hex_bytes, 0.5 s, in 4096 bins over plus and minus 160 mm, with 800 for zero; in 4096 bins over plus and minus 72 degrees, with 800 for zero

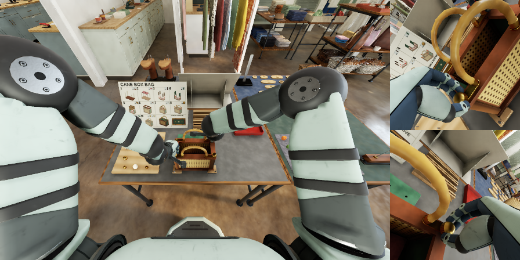R 90 534 383, 0 100 -1, 33 1 94, 13, tips 12 27 104, 20 53 105, 5 52 104, -8 34 51. L -93 534 291, -1 100 -1, -16 -1 -99, 13, tips 15 -27 104, 20 -53 105, 5 -54 105, -9 -34 51. Base. Head 0 50. Camera 679, 0 77 64, 100 0 0

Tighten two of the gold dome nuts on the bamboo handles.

8207FE7F7801803B76FFF7E474583680F86181D80083D8128008017E47E47F87FD80D7FEB76FE380B8A68408107A381D80079F82C8007FF7F3800800800800800
